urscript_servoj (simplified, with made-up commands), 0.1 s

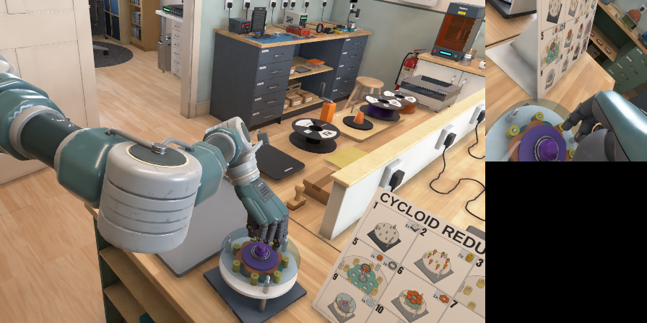R joints 97 83 -113 115 -129 93 -62, 425 -453 149, 0 0 -100, 15 -99 0, 25, tips 14 20 126, 16 76 127, 6 43 83, -10 40 66, -21 39 59. Torso joints 775. Base. Camera -46 -775 659, 65 56 -51, 70 -70 12
servoj([1.7002, 1.4436, -1.9638, 2.0137, -2.2570, 1.6196, -1.0845])
rq_move(189)
set_thumb([0.014, 0.020, 0.126])
set_index([0.016, 0.076, 0.127])
set_middle([0.006, 0.043, 0.083])
set_ring([-0.010, 0.040, 0.066])
set_little([-0.021, 0.039, 0.059])
set_torso([0.775])
set_base([0.000, 0.000, 0.0000])

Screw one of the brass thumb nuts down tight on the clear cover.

rq_move(23)
set_thumb([0.015, -0.011, 0.123])
set_index([0.020, 0.104, 0.124])
set_middle([0.006, 0.097, 0.126])
set_ring([-0.010, 0.040, 0.065])
set_base([0.000, 0.000, 0.0001])
